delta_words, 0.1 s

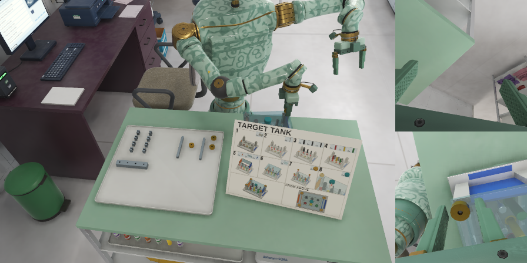R 312 943 982, 0 100 2, -3 2 -100, 36. L 574 825 1088, 10 92 -37, 96 0 28, 110. Base. Camera 1056, -6 73 68, 100 8 0

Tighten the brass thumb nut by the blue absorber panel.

R right 0 tipaway 0 close 36 L right 0 B500500500
